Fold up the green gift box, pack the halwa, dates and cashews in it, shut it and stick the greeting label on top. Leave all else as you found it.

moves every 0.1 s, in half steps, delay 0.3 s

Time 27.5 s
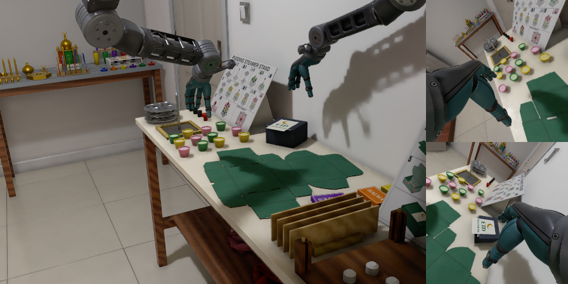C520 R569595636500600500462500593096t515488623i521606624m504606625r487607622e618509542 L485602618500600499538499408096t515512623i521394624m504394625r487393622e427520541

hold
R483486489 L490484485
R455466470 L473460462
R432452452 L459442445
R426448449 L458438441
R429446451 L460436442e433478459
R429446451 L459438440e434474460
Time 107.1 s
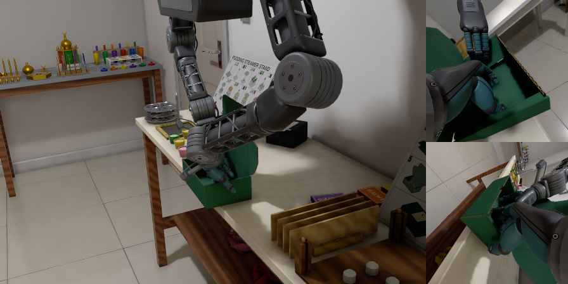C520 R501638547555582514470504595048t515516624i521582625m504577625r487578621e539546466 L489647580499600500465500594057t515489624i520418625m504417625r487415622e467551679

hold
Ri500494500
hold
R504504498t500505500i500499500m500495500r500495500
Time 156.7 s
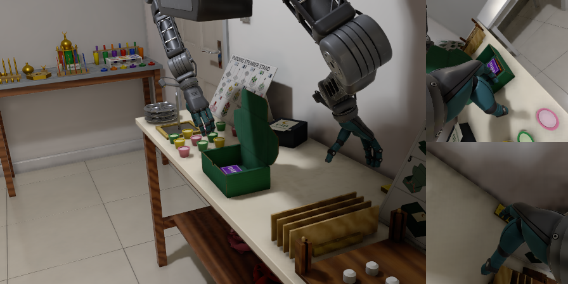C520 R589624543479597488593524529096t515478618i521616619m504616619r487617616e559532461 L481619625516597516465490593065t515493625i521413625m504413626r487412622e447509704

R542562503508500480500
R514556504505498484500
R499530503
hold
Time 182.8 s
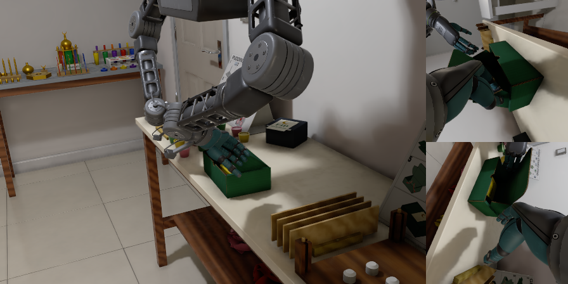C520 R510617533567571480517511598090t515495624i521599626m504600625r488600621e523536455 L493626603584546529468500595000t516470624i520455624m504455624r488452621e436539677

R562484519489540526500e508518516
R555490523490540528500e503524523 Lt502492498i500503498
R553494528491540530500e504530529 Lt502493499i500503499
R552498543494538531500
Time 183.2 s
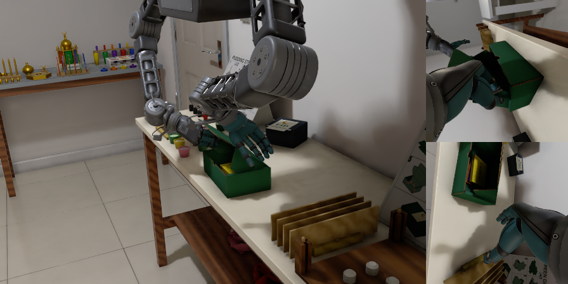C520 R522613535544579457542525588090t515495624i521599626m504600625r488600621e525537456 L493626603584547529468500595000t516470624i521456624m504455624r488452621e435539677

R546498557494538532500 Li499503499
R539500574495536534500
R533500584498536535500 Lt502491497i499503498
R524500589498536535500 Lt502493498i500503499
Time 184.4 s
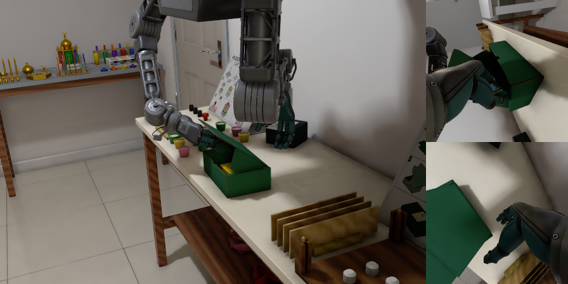C520 R532613577451571450560569540090t515495624i521599626m504600625r488600621e519564501 L493626603584546529468500595000t516470624i521456623m505455624r488452621e436539677

R468544530504516512500e510504511 Lt502492498m500504498
R477548508503510505500e511502492 Lt502491497i500505498
R486542499503504501500 Lt502489497m500504497
R492526497
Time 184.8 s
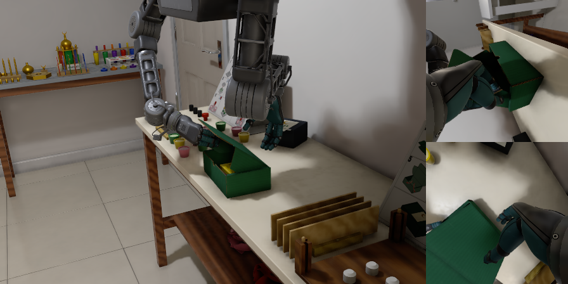C520 R524619590437566459557575534090t515495624i521599626m504600625r488600621e515565514 L493626603584546529468500595000t516469624i520455624m505455625r488452621e436539677

hold
Lt502491498i499504498m501504498
Lt502493499i499503499m501503499
Lt502495499i499502499
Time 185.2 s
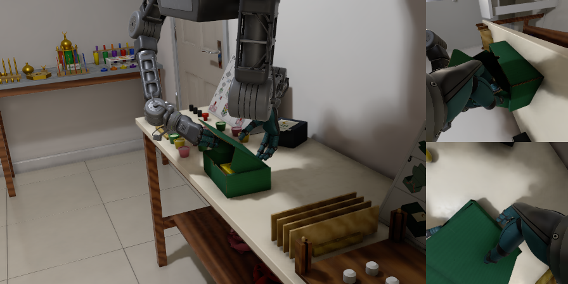C520 R521626590435566461556575534090t515495624i521599626m504600625r488600621e516565513 L493626603584547529468500595000t516469624i521456623m504455624r488452621e436539677

R496502500 L500500504t501498499i500501500m500501499
R493504499501500497500 L499500507t500500499i501498501m499499500r500499500
R493506499 L498500510t500503500i501497502m499496500r500496500
R493504499 L498500510t500505500i501495501m499494500r500494500
R493504499502502499500 L498500510t500515501i501473501m499477500r500479501
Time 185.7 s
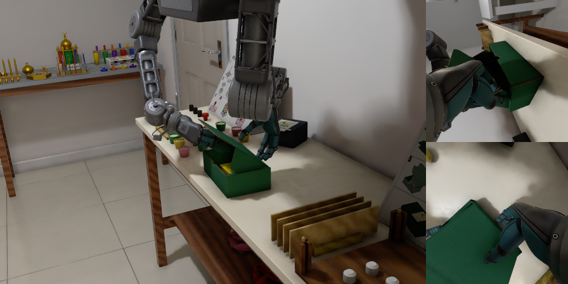C520 R521626590435566462557575534090t515495624i521599626m504600625r488600621e516565512 L493626603584547529468500595000t516470624i521456623m505455624r488452621e436539677

R492504497503502496500 L496498509t499511501i500469499m500474502r500482501
R494504497 L485494501499502498500t499505501i499476499m501482501r500488500
L469488494501502497500t499497500i499491499m501492500r500493500
R497504499t500501501 L449478484i499501501
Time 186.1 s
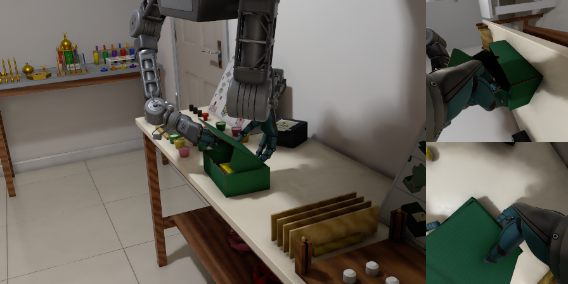C520 R520627590436567462558574534090t515494624i521599626m504600625r488600621e515565511 L493626605584547529468500595013t516476624i522449626m503447624r488444621e436538678

Rt500502501 L432468477
L419472475498498505500t500499500
L410484475497496515500
Rt501503501 L406496480495496525500
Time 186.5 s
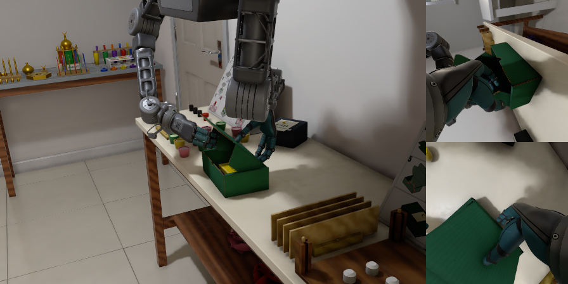C520 R519627590437568463559573534092t515493624i521599626m504600625r488600621e514565511 L487624604584546528469500595038t515480624i521426625m504428625r488429622e434536678

Rt501504501 L407498483493496533500
R496502497505500493500 L427496486492496536500
R493504495509500486500 L450494486492496536500
R488508490513500477500t501504501 L473488478489498535500
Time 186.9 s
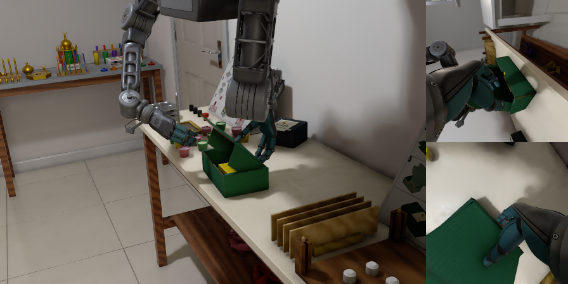C520 R519627590437568463559573534092t515493624i521599626m504600625r488600621e514565511 L469620599579554529467499594036t515479624i521428626m504427625r488428622e429532677

R486510491515500472500t500504501 L488482473489498535500
R484510491517500468500t499505501 L496478466487500536500
R485510490517500468500 L500478462487500536500
R486512491518500470500 L505482463489500535500
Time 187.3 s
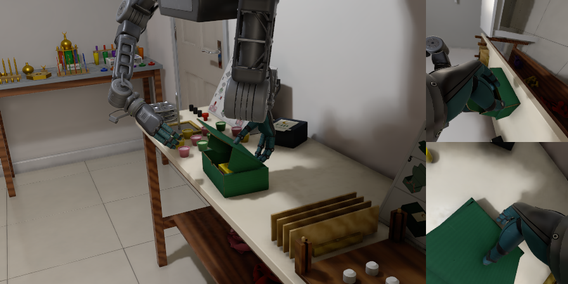C520 R519628589441573466563569537092t516493624i521599626m504600625r488600621e513564507 L458620596564572527465496594036t515479624i521428626m504427625r488428622e426527679

R488512490517500473500 L514488466489500535500
R492510493512498480500t497503500 L528502472489500535500
R495506496507498487500 L543516475487498536500
R499506498505500493500t497501500 L559532483486498534500
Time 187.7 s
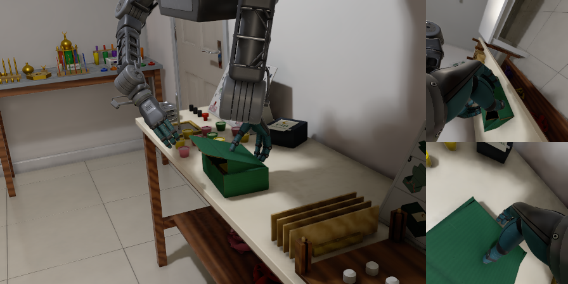C520 R517630588457587475575549544090t517495625i521599626m504600625r488600621e510562498 L456616589543588520466495594036t515479624i521428626m504427625r488428622e425525680

R500506496503500494500 L566540488487500532500
R500504496t498501500 L545528495493500522500
Rt497501500 L517510498
Rt498500500
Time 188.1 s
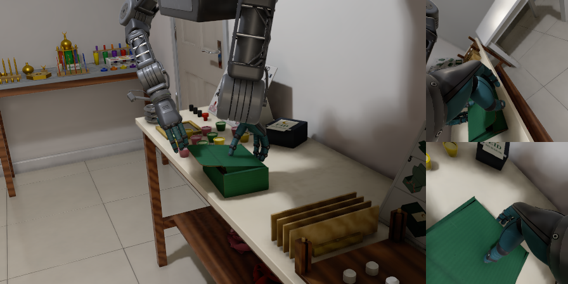C520 R515631588468593482580537547089t516496625i521599626m504600625r488600621e509561494 L462618583520597513467495594036t515479624i521428626m504427625r488428622e430530680

hold
R498504496501500497500t499498500 L500504500
R493508495506502490500t500498500 L500522504500502500500
R486510496509504484500 L501542511499504498500
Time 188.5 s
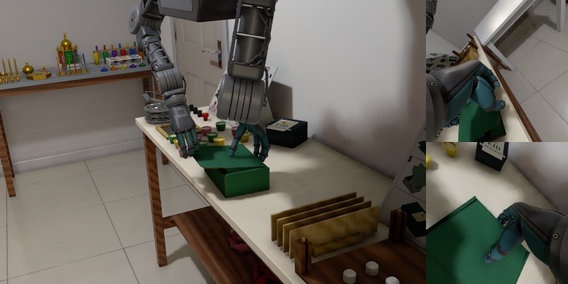C520 R516632588470594483581535548088t514497625i521599626m504600625r488600621e509561494 L469623582508599509468495595036t515479624i521428626m504428625r488428622e435535680

R486508496508504485500 L502552508503504492500m500501500
Rt501499500 L503552505504502486500
R498502501503500496500m500499500r500497500 L500552500507500483500
Rt502505501i500497501m500498500r500495500 L499554503508500480500
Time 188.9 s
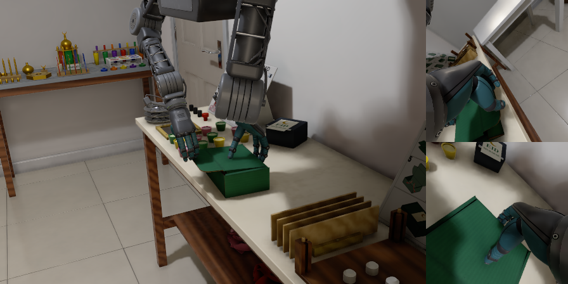C520 R515633587475596486583529547090t513495625i521599626m504600625r488600621e507560492 L468627583509599508469495595037t515479624i521428626m504427625r488428622e436536680

Rt502511502i500494501m500496500r500501500 L496552502507500478500r500499500e468506456
R499502498t502518503i499491502m500495501r500497500 L495550503507500478500e468504452
Rt502515502i499492501 L496544502508498480500r500497501e469504451
R499504498500500500500t502512502i500493501m500498500r500496500 L497540504507498483500e477506456
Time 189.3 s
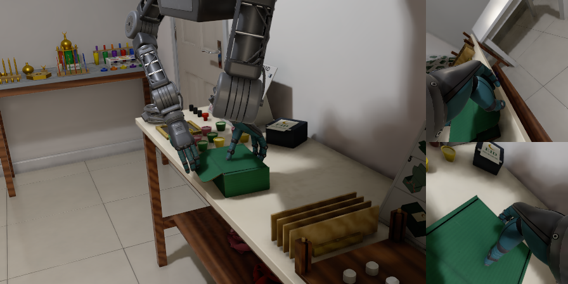C520 R514633588478597488585525547091t513493624i521600626m504599625r488597621e507559492 L469637583521597511470495595036t515479624i521428626m504428625r488429621e432538673

R502504499496500505500t502509501i500494501 L505532504506500486500r499496501e489508470
R504500503492500511500t502507501i500495501m500499500 L509518504504500491500e495506482
R506494503488500520500t501503501i500496501 L511504503502500495500e498502492
R509490504484500529500t501499500i500497501m500501500e517512527 L512492505
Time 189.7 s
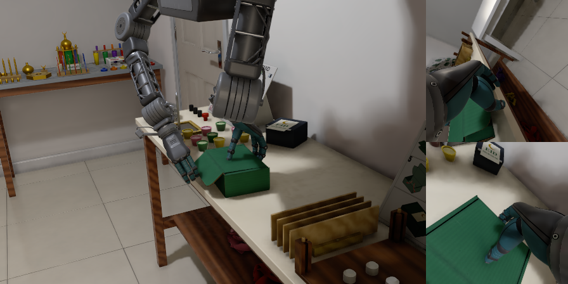C520 R514633587478597488584525547087t513497625i521600625m504597626r488595621e507559492 L469645583534593516469496595036t515479624i521428626m504428625r488428622e426539664

R512488505484500533500t500492498i501500500m500503500r500506500 L519480506r499500500
R511488508484500533500i500499500m500503500 L524472508
R507490505483498532500 L526468507r498502500
R505494504484498529500i500494501 L527466508501496502500
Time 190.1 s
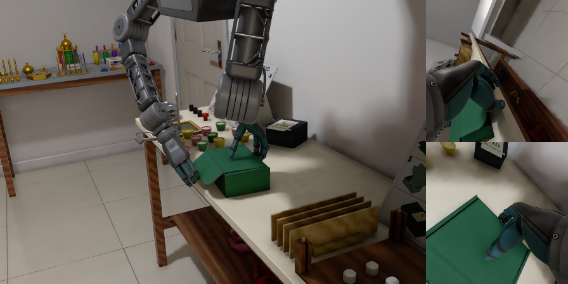C520 R515632588468593482581537545082t515501626i521600625m504597625r488594622e508561496 L470647584539591517469496595036t515479624i521428626m504428625r488426622e425539662

R505494504486498525500i500492502 L530466509499496503500
R505496504487500523500i500491502m500497500 L527466508498498505500r498502500
R502496504490500519500i500490502m500496500 L531466511497498508500
R501498502492498515500i501489502 L532466510496496514500
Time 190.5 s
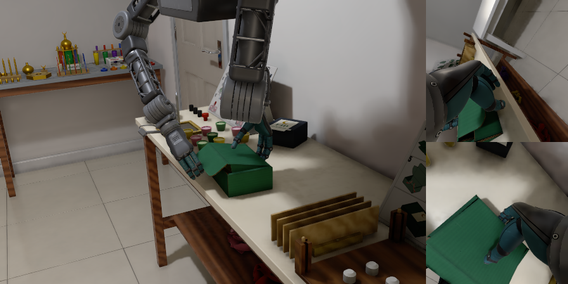C520 R517629589449582472571558540094t514495624i521605624m504602625r488600622e511563503 L473642584539591517470496595036t515479624i521428626m504428625r488426622e425537665

Ri501489503m500496501 L531468511493496522500
Ri501489503 L530470509493498529500
Rt501502501 L535474511491498534500
R489506492499500498500i500492502m500501500 L534476509489496535500
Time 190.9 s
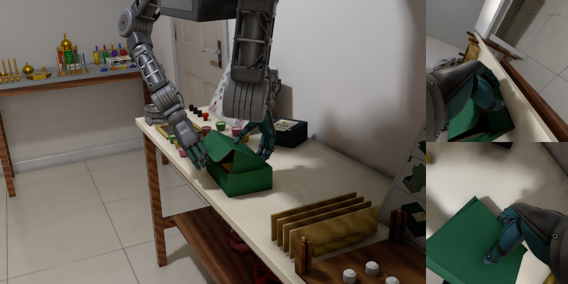C520 R519628590439572466563570535093t515494624i521603624m504601625r488600622e513565509 L478635586535592516470495595036t515479624i521428626m504428625r487427622e429537672

R490506494501500497500t502505502i500495501 L523484506490496523500
Rt503507502 L510490502494498510500
Rt503508502i499498500
Rt503508502
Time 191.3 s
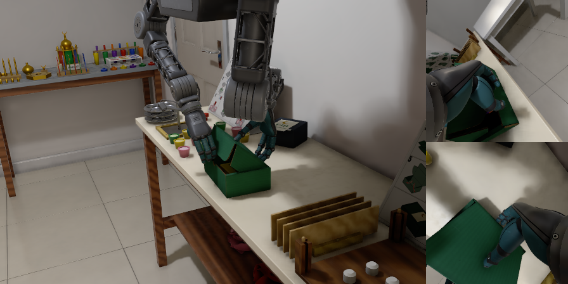C520 R519627590437569465560572534092t513489623i522596626m504598626r488600622e513565510 L483630588513599511471494595036t515479624i521428626m504428625r487428622e441539681

R494504497501500497500t503508502i500499500 Lr500500501
R494506492507500487500t503508502i500499500 L504498498499498503500
R490510489513500477500t503508502i500499500 L505498497
R487512489515498469500i500500499 L503498494499498503500
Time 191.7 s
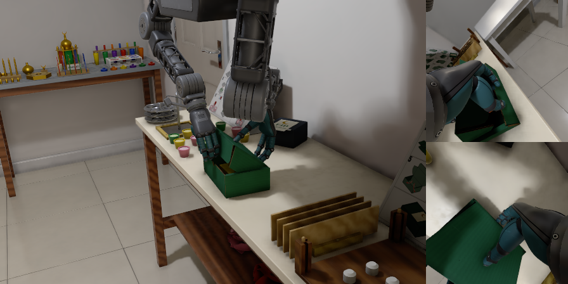C520 R519627590438570465561572534091t514492624i521596626m504599626r488600622e513565510 L484629588509599508470495595036t515479624i521428626m504428625r487428622e444539683

R484512491518496466500t501508501i500501500 L496500493498496501500r500499499
R485514492519494467500t499508501 L491498491498492501500
R484516491518492470500i500502500 L488496486499490498500r499498499
R487516493516494474500t498506501i500501500 L484490486
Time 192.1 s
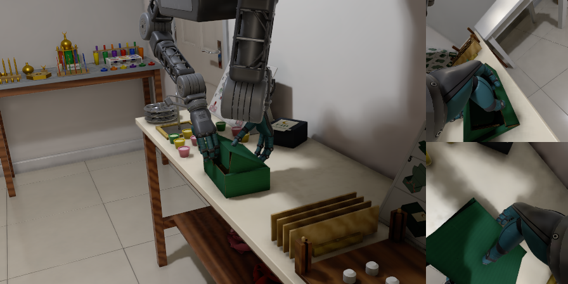C520 R517629589447580470569560539089t517493625i521596626m504599626r488600622e511563504 L484629588507599508470494595036t515479624i521428626m504428625r487428622e444540682

R487514493513496477500 L472486490500496496500
R491512496512500480500t497502500 L462482504
R493510495511500483500t497501500 L457482516
R493510495511500483500t497500500 L464484530r500501500
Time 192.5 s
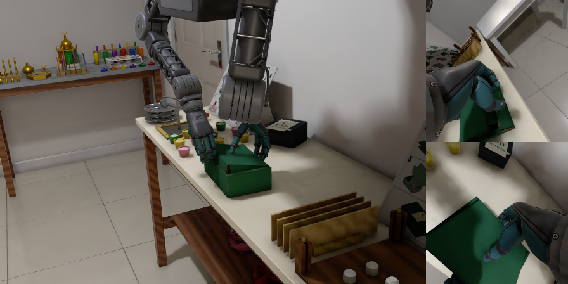C520 R516631588466592479578540549086t518498625i521600625m504599626r488600622e509561496 L481628585507599508465495594036t515479624i521428626m504428625r488427621e440539680

R494510494509498484500t497498500 L470486534
R495508496505498488500i500498500 L483492523
Rt497497499 L493498508
R498504496502500499500 L500500500
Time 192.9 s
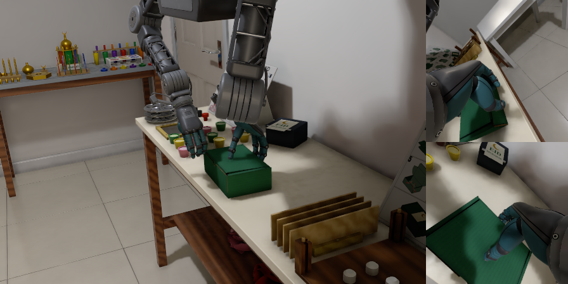C520 R515633588477596486582526551086t516499625i521600625m504599626r488600622e508560492 L473625588508599508465495593036t515479624i521428626m504428625r487427621e435533682

Rt498497499i501498500
hold
hold
Rt499499500i500499501
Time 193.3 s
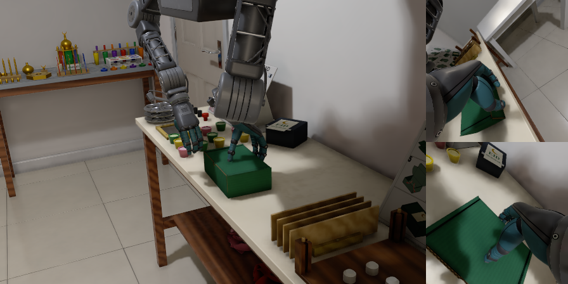C520 R515634588482598489583521552088t515496625i521600625m504599626r488600622e507559491 L471624591508599508465495593036t515479624i521428626m504428625r487428621e434530685

Lt500504501i499494501m500505498r501501500
Lt500515502i498483502m500519485r501514493
Lt500524501i496473500m501526468r502527476
Lt500526498i495474497m502523459r502529457
Lt500520496i496483496m502509469r502518455
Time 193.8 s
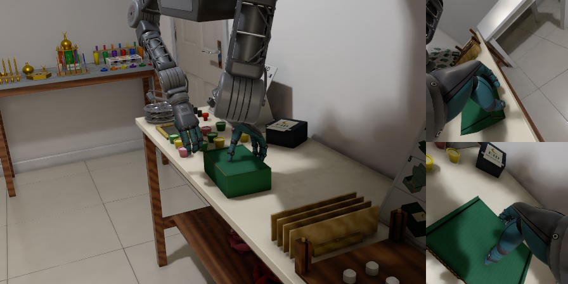C520 R515634587482598489583521552090t514494624i521599625m504599626r488600622e507559491 L471624591508599508465495593036t515479624i521427626m504428625r487428621e434530685

Rt500500499 Lm501501482r501506469
Lm500500491
Rt501500500
Ri500499500
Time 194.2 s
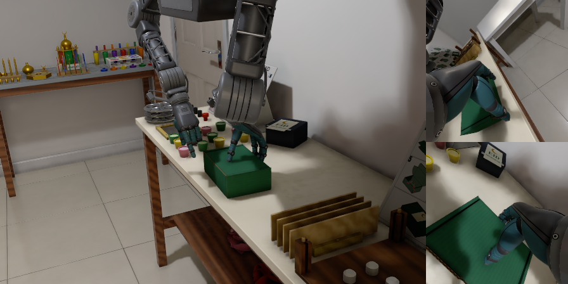C520 R515634587482598489583521552090t514494624i521599626m504599626r488600622e507559491 L471624591508599508465495593065t515507624i516397625m506457583r490459580e434530685

R503494501498500501500 L508498503500496500500t500484502i500509502
R513480502495504507500e509504504 L530490514498482496500t500482502i500512502
R520464499494500510500 L549484524497468495500t500484501i500512501
R521450489496486509500 L556482529494462494500t500488500i500511500
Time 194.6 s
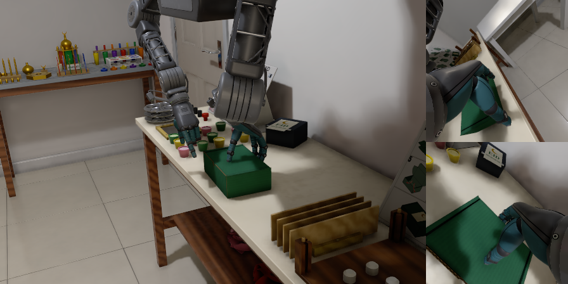C520 R515634587482598489583521552091t514493624i521599626m504599626r488600622e507559490 L471624591508599508465495593072t515512623i515394624m506456575r490460567e434530685

R518444466497472504500i500501500 L556486529494462494500t500487500i500511500
R522444439501460497500 L556488529496462493500t500485500i500512500
R522452423504454495500 L555490532496462493500i500511500e481492490
R522470423504454495500 L554492535494460489500t500498500i500511500e479492486
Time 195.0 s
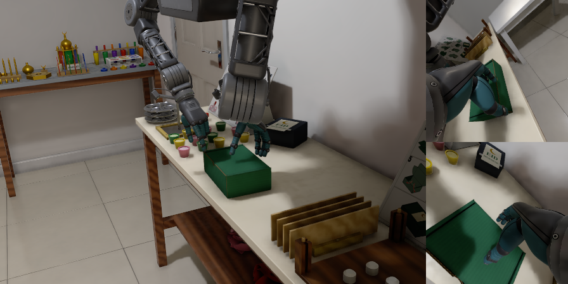C520 R517627587477596485580527554090t515494624i521598626m504599626r488600622e510559490 L479621595509599508448498585046t515493624i515409625m506457575r490460567e431527684

R518486436504458495500 L555494541493458488500t500499500i500505500
R513496448504462495500 L555496548493454486500t500499500i500505500
R509500452504466495500 L554498555491452482500t500497499i500504499m500500499r500499499
R507502453503468494500 L550498560491452482500t501499500i500503500m501500500
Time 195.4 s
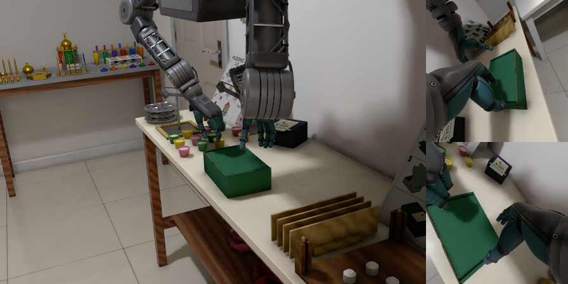C520 R522618574483597481564525573091t515494624i521600626m504599626r488600622e522552472 L489619601511599507429503570026t515480624i515421626m506457574r490460567e427525682

R508504455503470494500 L547498563491452482500t500497499i500504499r500500499e481498476
R507504453504470495500 L548498565491452482500t500500501i499500500m500500501e495506487
R508504455504468495500 L551498563490452481500e496514480
R503504455502468495500 L550498555491452482500t500501500i500499500r500500501e490522464
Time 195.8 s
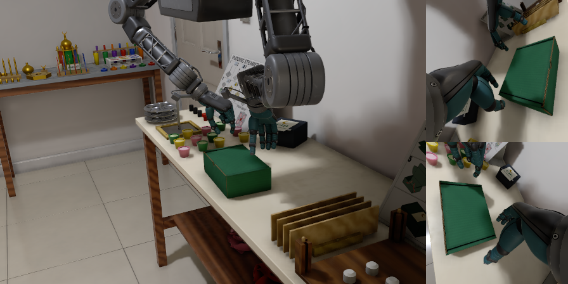C520 R525617562493598481540520589091t515494624i521600626m504599626r488600622e533543462 L502618613521598507410517539021t515478624i515428625m506457574r490460566e420523675

R503506458502470495500 L549500546491452482500e492530455
R503506462504470495500 L552500538492452481500e495538444
R503504471505472497500 L548502527493452479500e499544435
R501504481504476498500 L540504515495452478500
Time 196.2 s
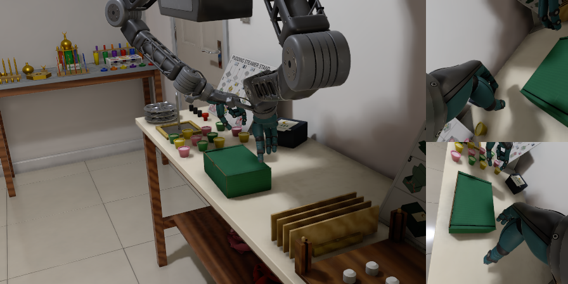C520 R527618553501599483520516597091t515494624i521600626m504599626r488600622e541533455 L512618626530595509405530506021t515478625i515428625m506457575r490460566e418525671

R502502490502480499500 L531508508499454476500
R501502493500480500500 L528510506500454475500
R499500494501480502500 L529514503500456475500
R500502496503482501500 L530516502500456475500
